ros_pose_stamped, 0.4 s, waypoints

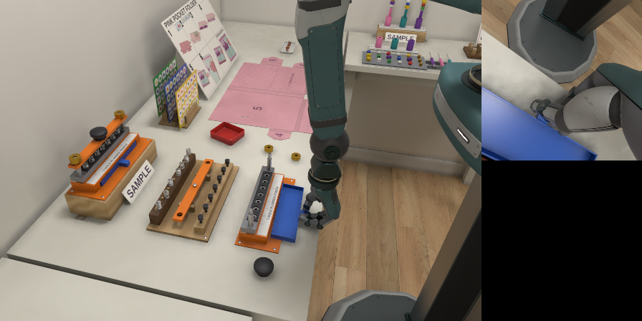R 372 -14 815, 57 -17 -80, -77 23 -60, 0, tips 47 48 119, 20 46 120, 5 42 113. Base. Camera 469 657 1486, 6 -79 -60, -100 -8 0
pose: {position: {x: 0.3719, y: -0.0145, z: 0.8149}, orientation: {x: -0.566, y: 0.761, z: -0.254, w: 0.189}}
gripper: {position: 0.0000}
thumb: {thumb_x: 0.0469, thumb_y: 0.0479, thumb_z: 0.1190}
index: {index_x: 0.0196, index_y: 0.0460, index_z: 0.1203}
middle: {middle_x: 0.0050, middle_y: 0.0425, middle_z: 0.1133}
base: {forward: 0.0000, left: 0.0000, turn_left: 0.000}

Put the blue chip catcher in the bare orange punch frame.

pose: {position: {x: 0.3780, y: -0.0161, z: 0.8165}, orientation: {x: -0.574, y: 0.766, z: -0.239, w: 0.164}}
thumb: {thumb_x: 0.0415, thumb_y: 0.0502, thumb_z: 0.1195}
index: {index_x: 0.0197, index_y: 0.0444, index_z: 0.1195}
middle: {middle_x: 0.0050, middle_y: 0.0424, middle_z: 0.1130}
